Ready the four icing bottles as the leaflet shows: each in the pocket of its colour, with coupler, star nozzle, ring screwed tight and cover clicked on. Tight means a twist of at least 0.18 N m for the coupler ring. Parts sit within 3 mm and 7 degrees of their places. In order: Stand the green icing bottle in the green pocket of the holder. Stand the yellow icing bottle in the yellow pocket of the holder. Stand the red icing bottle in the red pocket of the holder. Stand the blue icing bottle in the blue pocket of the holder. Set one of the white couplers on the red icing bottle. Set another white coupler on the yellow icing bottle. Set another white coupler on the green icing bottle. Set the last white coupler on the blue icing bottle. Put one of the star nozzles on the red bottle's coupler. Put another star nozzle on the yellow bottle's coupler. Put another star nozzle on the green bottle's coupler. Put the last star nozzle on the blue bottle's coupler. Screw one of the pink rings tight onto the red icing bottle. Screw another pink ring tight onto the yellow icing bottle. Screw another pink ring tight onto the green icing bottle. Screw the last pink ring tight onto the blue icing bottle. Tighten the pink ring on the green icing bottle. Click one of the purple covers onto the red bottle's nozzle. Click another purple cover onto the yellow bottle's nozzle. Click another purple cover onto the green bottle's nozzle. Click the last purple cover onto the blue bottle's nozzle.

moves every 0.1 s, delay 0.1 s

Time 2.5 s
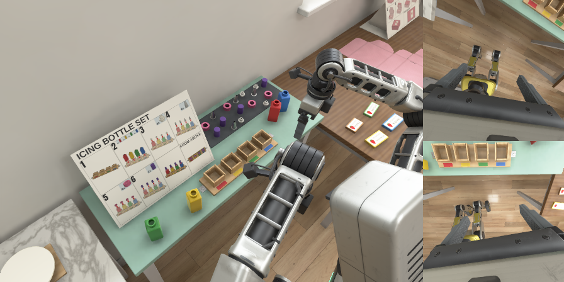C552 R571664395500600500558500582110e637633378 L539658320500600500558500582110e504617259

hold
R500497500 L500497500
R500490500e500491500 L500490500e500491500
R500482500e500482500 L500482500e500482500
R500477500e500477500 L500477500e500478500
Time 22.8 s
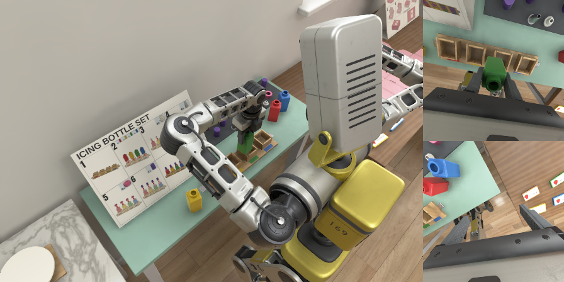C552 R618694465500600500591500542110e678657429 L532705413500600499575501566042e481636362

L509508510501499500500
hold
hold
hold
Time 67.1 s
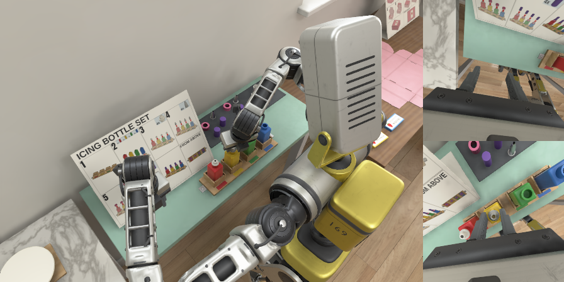C552 R519706403489595529593500538028e564649448 L460691336500600500574500567057e475656269

R500487500
R502480505
R509480517499500500500
R516487530497500499500
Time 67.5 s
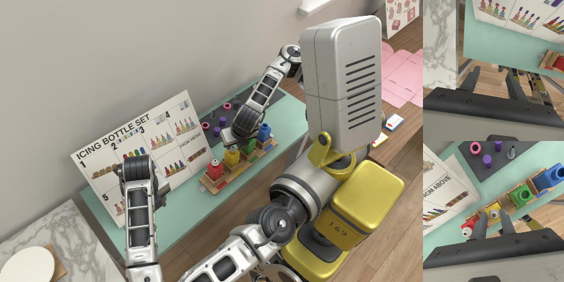C552 R519701404488595529593500538028e565646449 L460691336500600500574500567057e475656269

R522499541495500498500
R525509546495500498500
R526514547495500498500
R525515547495500498500
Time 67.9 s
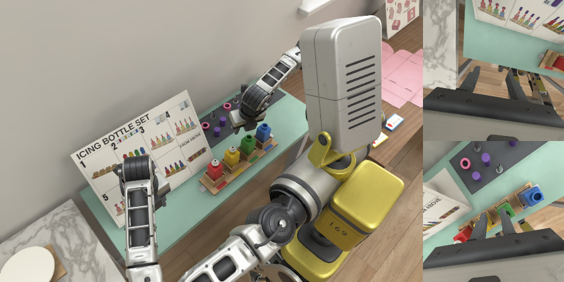C552 R527699420490597523593500538028e582648460 L460691336500600500574500567057e475656269

R525515547495500497500
R525514547495500497500
R525514547495500498500
R525514547495500498503
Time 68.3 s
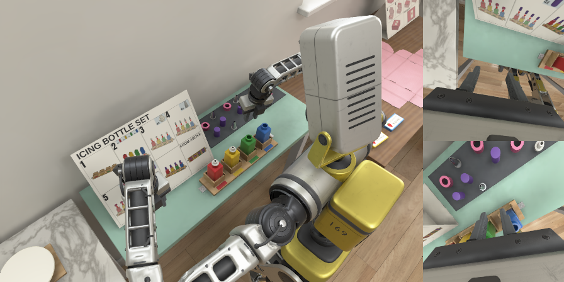C552 R538706441494599515593500538028e605654467 L460691336500600500574500567057e475656269

R525514547495500498500
R525514547495500498500
R525514547495500498500
R525515546496500498500e522503497
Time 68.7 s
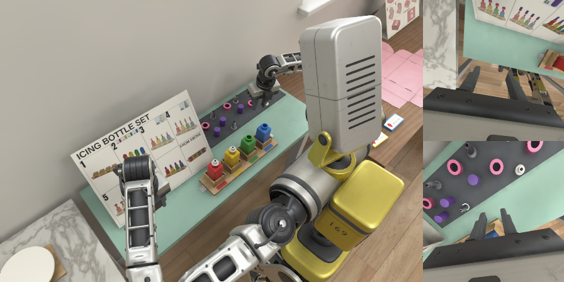C552 R549712461497600507593500538031e622659467 L460691336500600500574500567057e475656269

R524516545496500498500e516501497
R520516540496500498500
R515517529
R509515517
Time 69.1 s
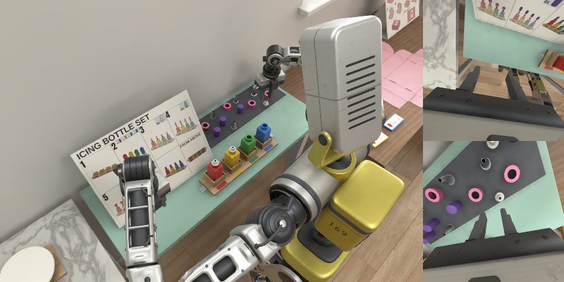C552 R559719481500600500593500538031e630660466 L460690336500600500574500567057e475656269

R504508507
hold
hold
hold
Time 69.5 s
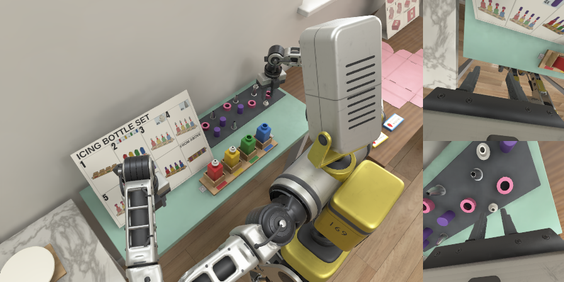C552 R561723485500600500593500538031e630661465 L460691336500600500574500567057e475656269

hold
R500506500
R499513500
R499516500
R500514501
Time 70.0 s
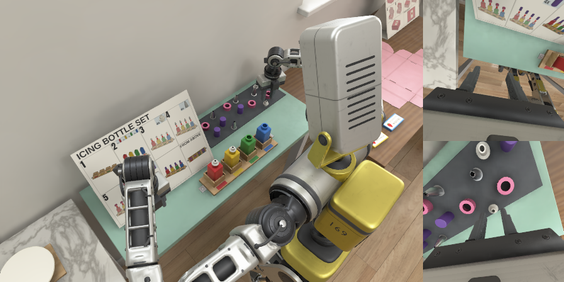C552 R561725485500600500593500538031e630662465 L460691336500600500574500567057e475656269

R500512501
R500509500
R500505500
hold
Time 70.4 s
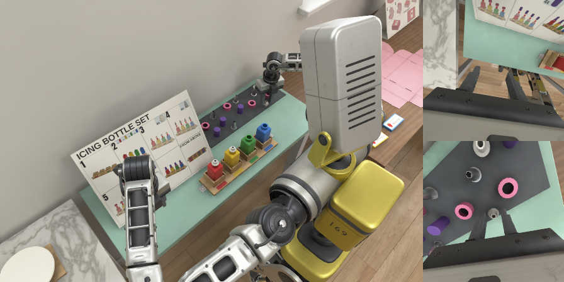C552 R561731485500600500593500538031e629664466 L460691336500600500574500567057e475656269

hold
R500500500500500500469
hold
hold
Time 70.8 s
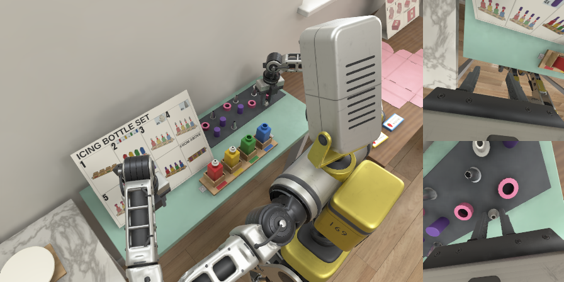C552 R561731485500600500593500538014e629664465 L460691336500600500574500567057e475656269

hold
R500498499
R499492498
R498484496
R494479484
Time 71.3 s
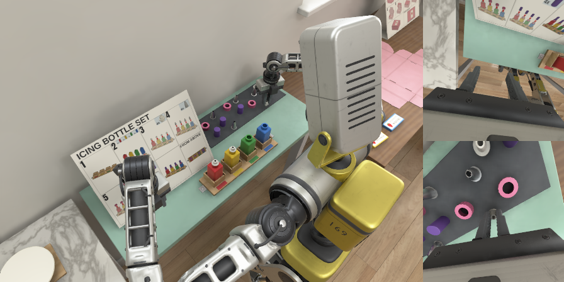C552 R561730485500600500593500538014e629664465 L460691336500600500574500567057e475656269

R489477471
R485477463
R483479458
R482480456
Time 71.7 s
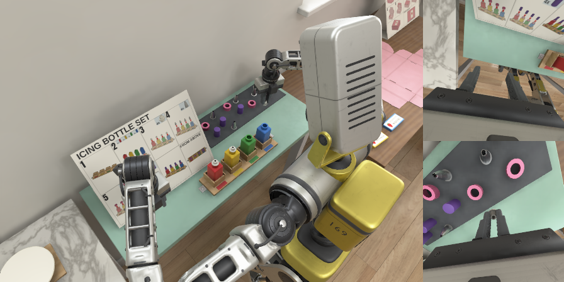C552 R557720474500600500593500538014e628661466 L460691336500600500574500567057e475656269

R483481456e482491503 Le499500500
R483482456e478490503
R483482456e476492503
R482481456e472492502
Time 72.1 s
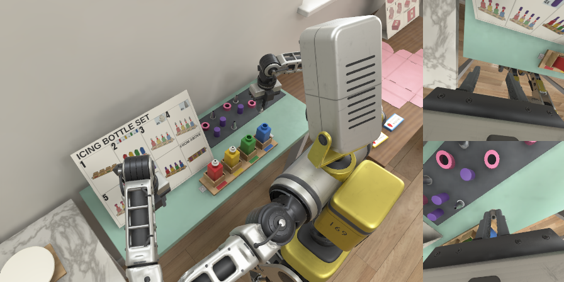C552 R549712455500600501593500538014e621658467 L460691336500600500574500567057e475656269

R483481455e467490500
R483481456e465488498
R482482456
R482486456
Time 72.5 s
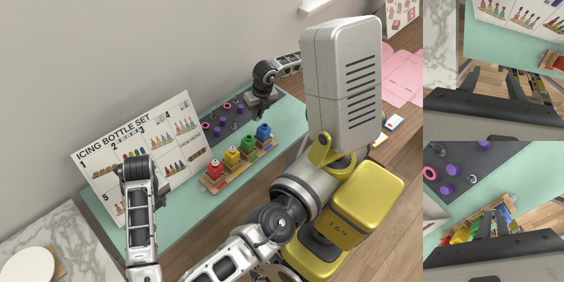C552 R542703436500600500593500538014e607653467 L460691336500600500574500567057e475656269

R484491459
R488500470
R493508482
R497508492
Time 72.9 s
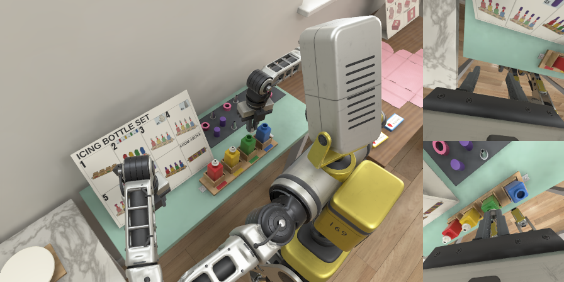C552 R536700419500600500593500538014e592650464 L460691336500600500574500567057e475656269

R499503497
hold
hold
R500506501
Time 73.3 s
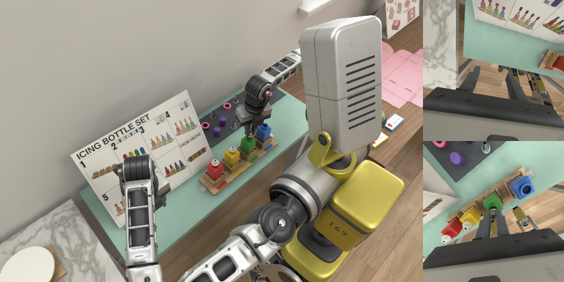C552 R535702416500600500593500538014e589651463 L460691336499600500574500567057e475656269

R500512501
R500512501
R500508500
R500505500
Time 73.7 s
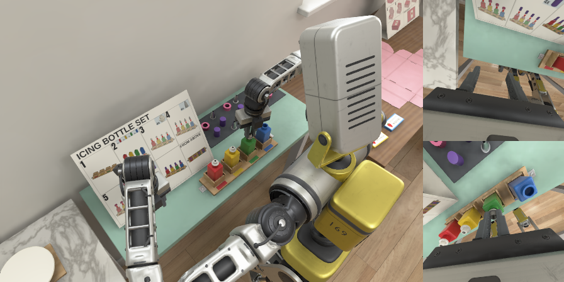C552 R535705417500600500593500538014e590653464 L460691336500600500574500567057e475656269

hold
hold
R500500500
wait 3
R500500500500500500514
hold
hold
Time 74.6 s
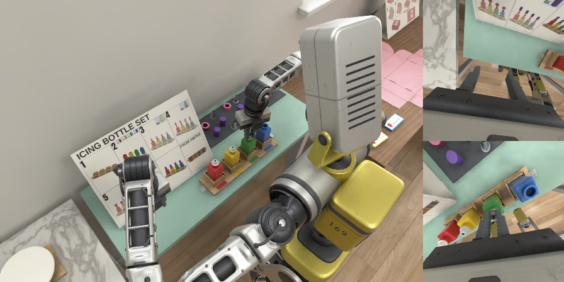C552 R535706417500600500593500538014e590654464 L460691336500600500574500567057e475656269

hold
hold
hold
R500497500
R500489501
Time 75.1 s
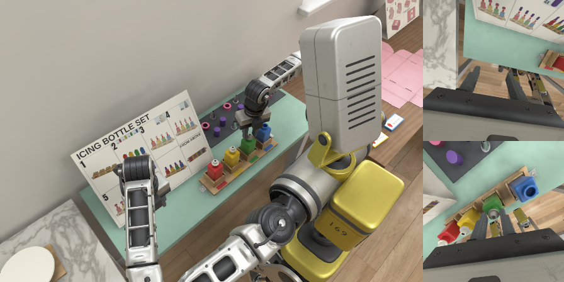C552 R535706417500600500593500538028e590654464 L460691336500600500574500567057e475656269

R501483509501500500500
R505483526502500501500
R508490542502500501500
R510500551503500501500
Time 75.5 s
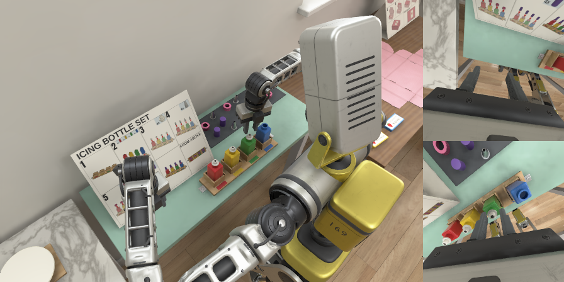C552 R535700422499600501593500538028e593651465 L460691336500600500574500567057e475656269

R510509554504500501500
R510512554504500501500
R510513554504500502503
R511513555504500502500
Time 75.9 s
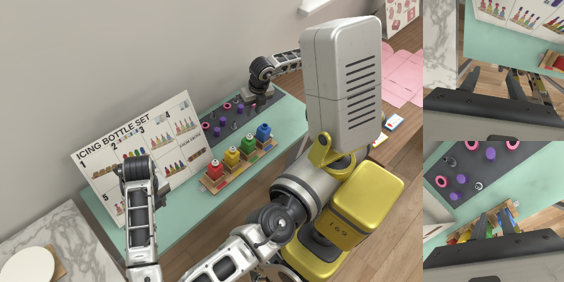C552 R539702445497600506593500538028e608654467 L460691336500600500574500567057e475656269

R511513555504500501500
R510513554504501501500e519504499
R510513554504501502500e515503499
R510512555504500502500e514503498
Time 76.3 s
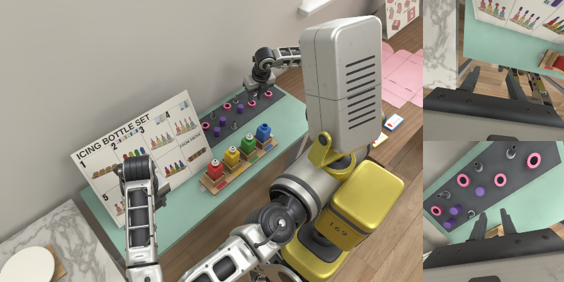C552 R544708468495599511593500538031e618657467 L460690336500600500574500567057e475656269

R510512554504500502500
R510512554505500501500
R510513554505500501500
R510515552504500502500
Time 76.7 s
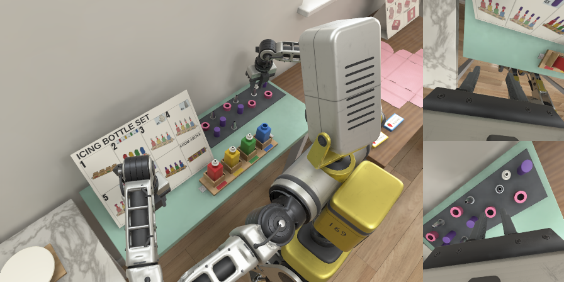C552 R548714492493598517593500537031e622659467 L460691336500600500574500567057e475657269

R508516546503500502500
R505517533
R502514519501500500500
R501507507
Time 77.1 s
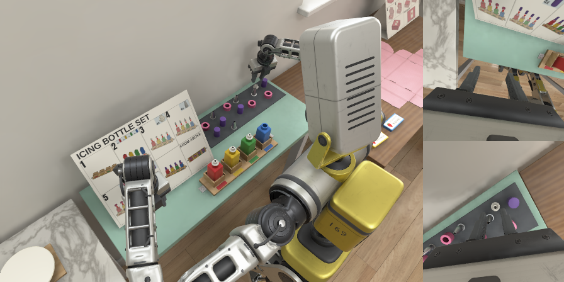C552 R552721512491597520593501538031e620662467 L460690336499600500574500567057e475657269

hold
R499500499
hold
hold
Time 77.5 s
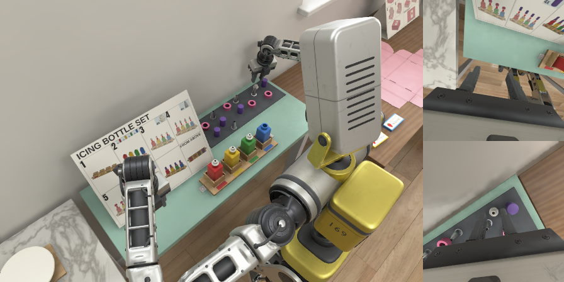C552 R552722514491597521593500537031e620663467 L460691336500600500574500567057e475657269

R500506500
R499512500
R499515500
R499514499
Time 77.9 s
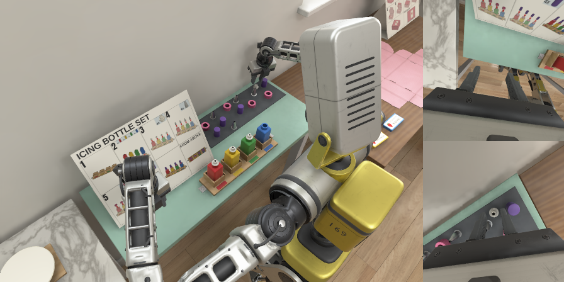C552 R552725514491597521593500537031e619664467 L460691336500600500574500567057e475657269

R500512499
R500509500
hold
R500501500
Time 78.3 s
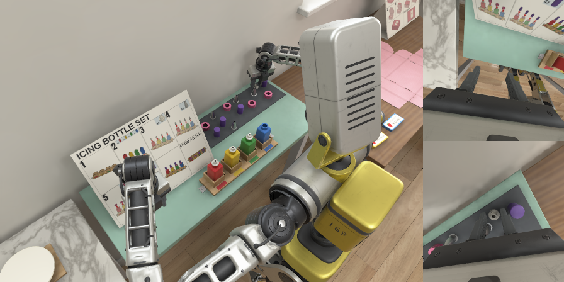C552 R552730513491597521593500537031e619666467 L460691336500600500574500567057e475657269

R500500500500500500470
hold
hold
hold
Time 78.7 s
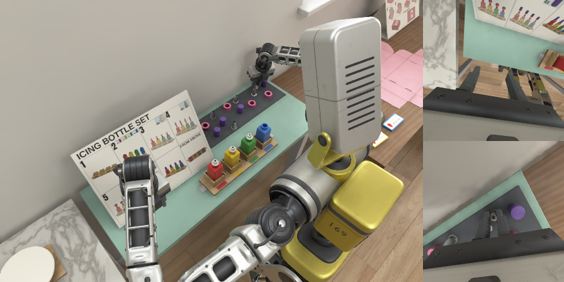C552 R552730513491597521593500537014e619666467 L460691336500600500574500567057e475657269

R500499500
R500492500
R500482498
R500471493
R500464485
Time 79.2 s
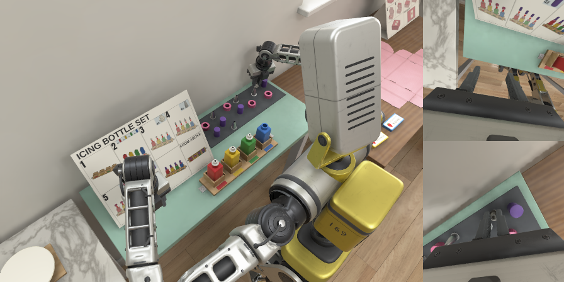C552 R552727513491597521593500537014e619664467 L460691336500600500574500567057e475657269

R499465473
R499471463
R499479456e512490498
R499486451e510492498
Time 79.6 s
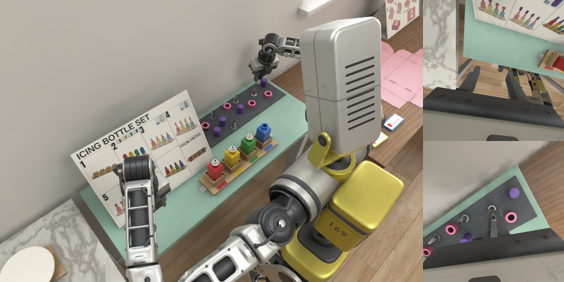C552 R551712502491597522593500537014e624659467 L460691336500600500574500567057e475657269

R499490449e509494498
R498493449
R498492450
R498492449
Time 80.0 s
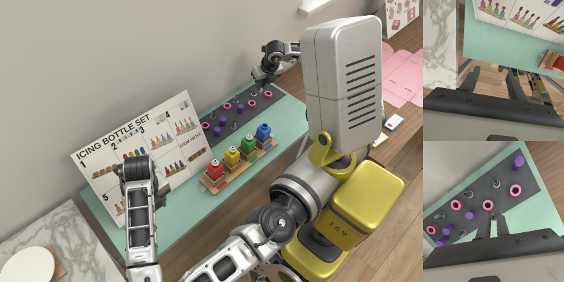C552 R551707481491597522593500537014e628657466 L460691336500600500574500567057e475656269

R498492449
R498492449
R498492449
R499492449
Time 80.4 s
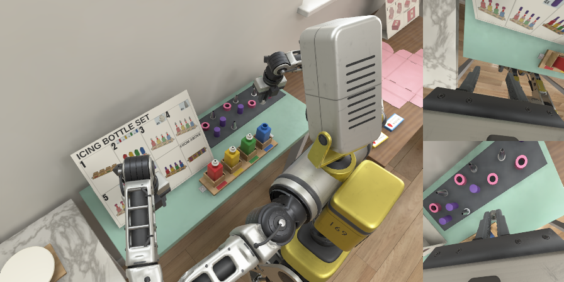C552 R551703459491597522593500537014e625655466 L460691336500600500574500567057e475656269

R499493451e476491502
R498495455e472490501
R498500464e474494500
R499503476
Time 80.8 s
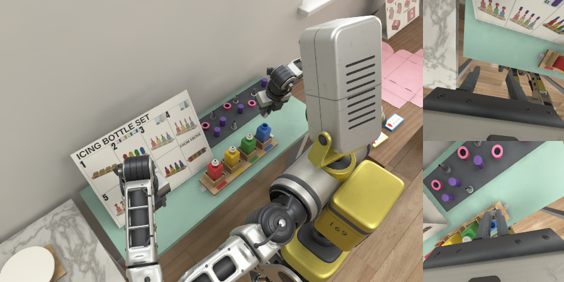C552 R550700438491597521593500537014e615652467 L460690336500600500574500567057e475656269

R500503488
R500501496
hold
hold
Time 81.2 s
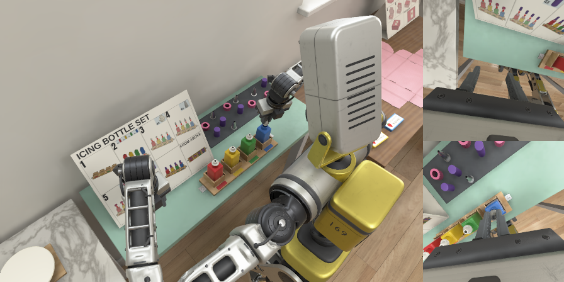C552 R550701432491597521593500537014e610651467 L460691336500600500574500567057e475656269

R500506501
R500511501
R500512500
R500509500
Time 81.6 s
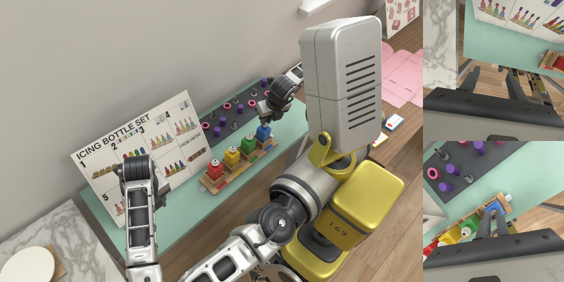C552 R550704432491597521593500537014e610653467 L460691336500600500574500567057e475656269

R500505500
hold
hold
R500500500500500500500
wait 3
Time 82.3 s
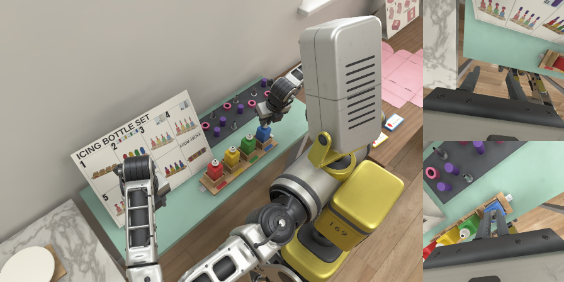C552 R550705432491597521593500537014e610654467 L460691336500600500574500567057e475656269

R500501500500500500515
hold
R500501500
hold
R500497500
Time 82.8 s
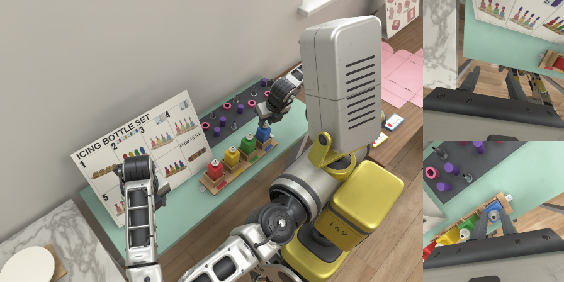C552 R550706432491597521593500538029e610654467 L460691336500600500574500567057e475656269

R500489500
R497483503499500499500
R489484508498500499500
R480493515496500498503
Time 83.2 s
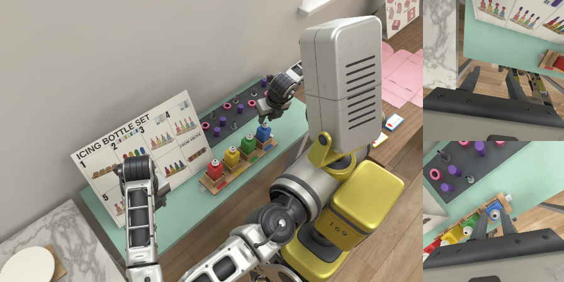C552 R549701433492598520593500538029e610652467 L460690336499600500574500567057e475656269

R473510521494500498500
R469525524493500497503
R468530525492500497500
R468531524492500497503
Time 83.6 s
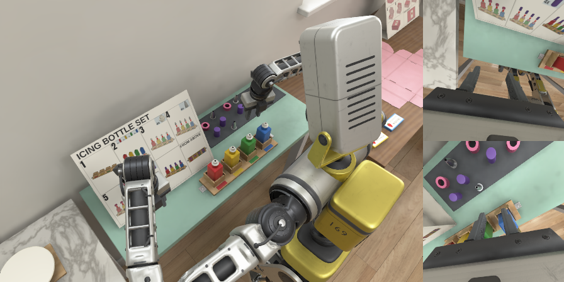C552 R537706441496599511593500537034e605655467 L460690336499600500574500567057e475656269

R470531523493500498500
R474530519494500498500
R482526513
R490519508499500500500
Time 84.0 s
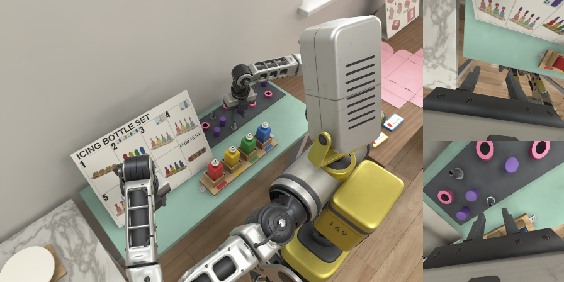C552 R525719450500600500593500537037e597662466 L460691336499600500574500567057e475656269

R496509503
R500503501
hold
hold
